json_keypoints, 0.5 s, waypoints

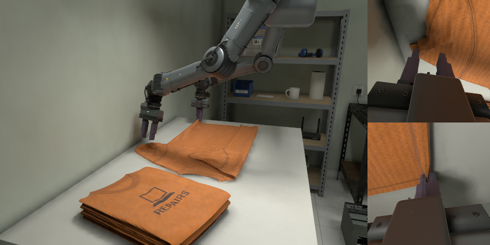R 441 -270 34, 5 0 -100, 100 0 5, 3. L 540 199 62, 11 21 -97, -98 20 -7, 35. Base. Camera -10 1310 459, 31 -91 -26, -94 -33 1
{"right": {"points": [434.7, -270.7, 153.8, 429.5, -270.2, 33.4, 452.8, -270.2, 34.6]}, "left": {"points": [526.8, 173.5, 178.1, 513.6, 204.8, 59.8, 567.1, 193.6, 63.5]}, "base": [0.0, 0.0, 0.000]}

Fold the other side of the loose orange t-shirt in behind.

{"right": {"points": [434.9, -270.8, 153.9, 430.5, -270.3, 33.5, 451.9, -270.4, 34.6]}, "left": {"points": [529.8, 194.9, 185.1, 512.5, 204.5, 63.4, 568.6, 211.7, 69.3]}, "base": [-0.1, 0.1, 0.000]}
